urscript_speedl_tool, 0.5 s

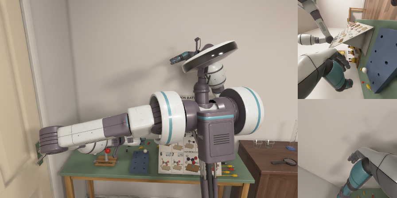R 171 215 1467, -92 38 2, 7 13 99, 119, tips 21 -14 152, 30 130 154, 6 130 155. L -71 786 1321, 19 54 82, -97 24 7, 38, tips 21 -29 153, 34 -87 154, 9 -87 154. Base. Camera 926, 0 32 95, 100 -1 0

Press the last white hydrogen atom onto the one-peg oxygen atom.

speedl(in_tool([0.000, 0.000, 0.000, 0.00, 0.00, 0.00]), a=5) # right
rq_move(0) # right
set_thumb([0.000, 0.000, 0.000]) # right
set_index([0.000, 0.000, 0.000]) # right
set_middle([0.000, 0.000, 0.000]) # right
speedl(in_tool([0.071, -0.054, 0.110, 0.12, 0.00, 0.28]), a=5) # left
rq_move(173) # left
set_thumb([0.000, 0.000, 0.000]) # left
set_index([0.000, 0.000, 0.000]) # left
set_middle([0.000, 0.000, 0.000]) # left
set_base([0.000, 0.000, 0.000])
